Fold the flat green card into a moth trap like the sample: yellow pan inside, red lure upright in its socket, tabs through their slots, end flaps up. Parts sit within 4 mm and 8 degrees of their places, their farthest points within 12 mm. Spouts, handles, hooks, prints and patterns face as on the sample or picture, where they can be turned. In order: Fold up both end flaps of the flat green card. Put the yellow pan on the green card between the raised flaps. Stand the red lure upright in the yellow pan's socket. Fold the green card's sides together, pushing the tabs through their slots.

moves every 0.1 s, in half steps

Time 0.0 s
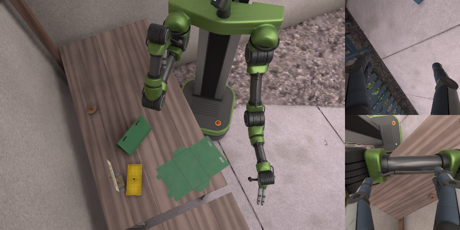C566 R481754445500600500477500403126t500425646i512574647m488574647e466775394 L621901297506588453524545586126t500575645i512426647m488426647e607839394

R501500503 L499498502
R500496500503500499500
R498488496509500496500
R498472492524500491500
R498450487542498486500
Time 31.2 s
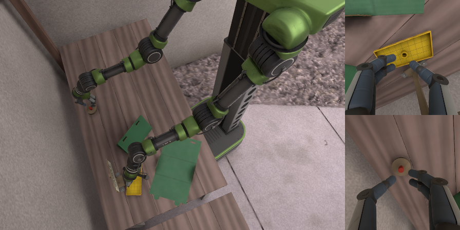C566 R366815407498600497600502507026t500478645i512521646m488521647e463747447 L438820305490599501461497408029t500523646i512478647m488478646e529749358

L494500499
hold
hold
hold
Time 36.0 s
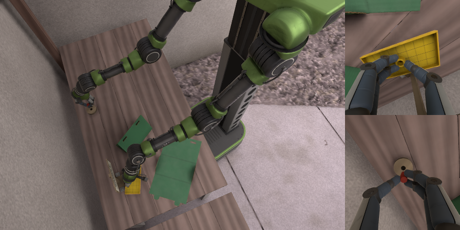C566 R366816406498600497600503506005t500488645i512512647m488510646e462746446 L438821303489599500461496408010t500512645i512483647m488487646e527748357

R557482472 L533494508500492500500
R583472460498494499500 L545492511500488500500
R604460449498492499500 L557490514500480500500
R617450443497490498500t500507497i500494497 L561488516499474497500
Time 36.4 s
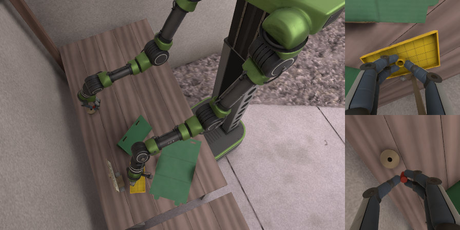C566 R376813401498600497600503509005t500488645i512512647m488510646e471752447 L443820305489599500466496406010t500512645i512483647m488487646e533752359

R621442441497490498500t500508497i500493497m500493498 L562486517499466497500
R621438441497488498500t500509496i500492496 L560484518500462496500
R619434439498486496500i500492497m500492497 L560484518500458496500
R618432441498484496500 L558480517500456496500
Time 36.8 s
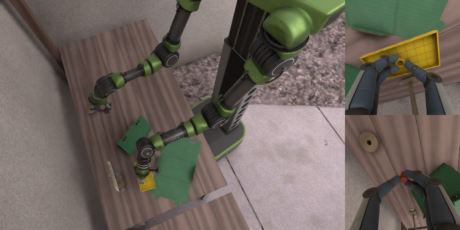C566 R397802390499600495599502516005t500489645i512511646m488510647e483758448 L454817307492600498488497401010t500512645i512483647m488487646e539756363

R618434441496484495500 L558480517500454496500
R618438441496484495500 L558478517500452496500
R615446442496484495500 L558480517500452496500
R614458444496482495500 L558482517500450496500
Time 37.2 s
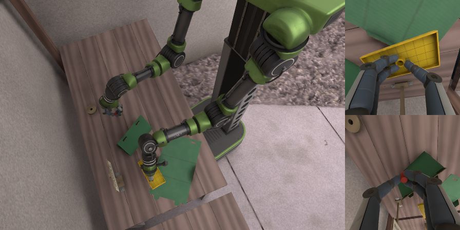C566 R414793381501600493597501523004t500489645i512511646m488510647e490760448 L462815310494600496511497401010t500512645i512483647m488487646e543758365

R611472446496482495500 L558486517502450497500
R608490447496482495500 L560492518502450497500t500491497i500511496m500509497
R606510450498482496500t500507497i500493497m500493497 L561496516504450498500
R605528452497482498500t500505498i500495498m500495498 L562504517503450499500
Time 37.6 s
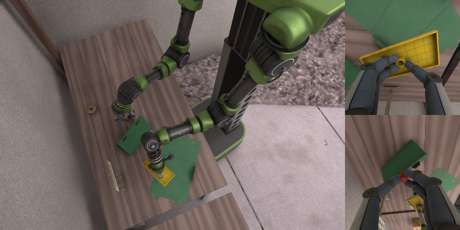C566 R433791371504600491594499534005t500489645i512511646m488509647e496762448 L472813312497600496541497409010t500512646i512484647m488488646e546759367

R604552453497482498500 L564512518504450500500
R604572453495484497500t500506498 L566520519503450502500
R602588457497484498500 L566524519502454504500
R599596457497486498500 L566528519502458504500
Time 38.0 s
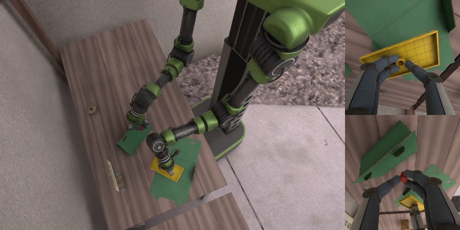C566 R449803363506599490590499543005t500488645i512511646m488510647e502763451 L482816315496600496564500423010t500512646i512484646m488488646e551761368

R598590459497486498500 L566528519502466504500
R593578459497488498500 L562526517502472504500
R579552466 L552518515502480501500
R561530474 L536510510502488501500
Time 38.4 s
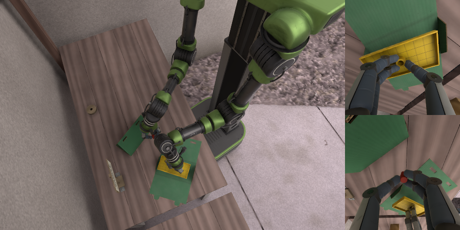C566 R463814357507599489588499548005t500488645i512511646m488510647e506764452 L492820318495600497575502434010t500512646i512484646m488488646e558764371

R534512486 L522504506
R518504494 L511500505500496500500
R506500499
hold
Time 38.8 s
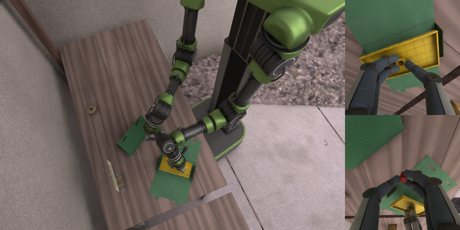C566 R466816355507599489588499548005t500488645i512511646m488510647e507764451 L494821318495600497576502436010t500512646i512484646m488488646e560764372

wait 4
R500498504
L499500502
hold
hold
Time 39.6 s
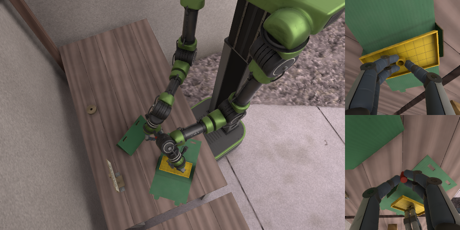C566 R466815356507599489588499548005t500488645i512511646m488510647e507764452 L493821318495600497576502436010t500512646i512484646m488488646e560764372

L501498503
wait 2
L503504499
L505510496502500501500
L507518488504500500500
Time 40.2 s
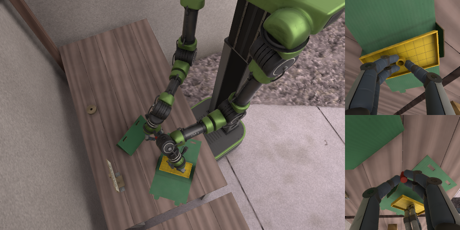C566 R466815356507599489588499548005t500488645i512511646m488510647e507764452 L494822318495600497576502436010t500512646i512484646m488488646e560764372

L509524485
L503532495499500497500
L496536510494500494500
L492532516493500493500
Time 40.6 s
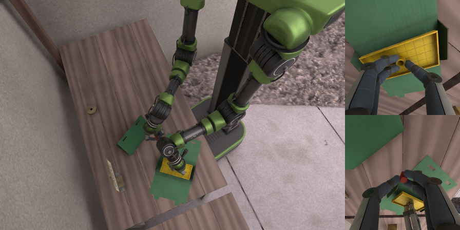C566 R466816356507599489588499548005t500488645i512511646m488510647e507764452 L494827317497600497577501436010t500512646i512484646m488488646e559764371

L493524515
L496516510
L499512506
L501508503
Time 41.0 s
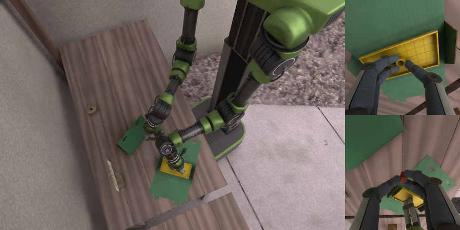C566 R466815356507599489588499548005t500488645i512511646m488510647e507764452 L493830318498600495577498436010t500512646i512484646m488488646e558764371

hold
L502502501
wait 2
R500500500 L500502500t500492497i500507497m500506498
Lt500497499i500503499m500502499
Lt500501500i500499500m500499500
L502498501t500502500i500498500m500498500
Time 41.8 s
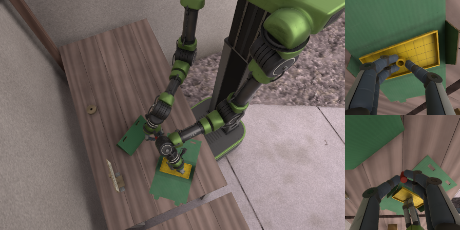C566 R466816356507599489588499548005t500488645i512511646m488510647e507764451 L493830318498600495576498436012t500514646i512483647m488487646e557763371

L502484501t500503500i500497500m500497500
L502470501t500504500i500496500m500496500
R505500496498500499500 L500464500502502504500t500510500i500492500m500491500
R511502490497500498500 L499466497505504508500t500505500i500495500m500494500
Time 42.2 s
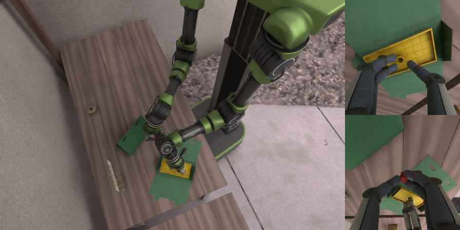C566 R466816355508599489588499548005t500488645i512511646m488510647e507764451 L493827318497600496576499435024t500520646i512477647m488481646e558764371

R519502477 L501466487510512513500t500507499i500494500m500493500
R527500463 L499464471514518520500i500499500
R531496453501500503500 L497462456514526527500i500501500
R533492450502500504500 L497466444514532530500t500504500i500499500m500497500
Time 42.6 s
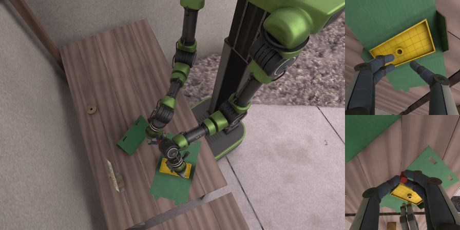C566 R470816349508599488588499548005t500488645i512511646m488510647e507763448 L492821313486599504569512428033t500525645i512475647m488476646e561764371

R531490453505500503500 L495472439515534533500i500499500
R528486458505500503500 L495478436518534532500
R526486462505500503500 L494486438519534530500
R524486465505500503500 L494490438522532530500
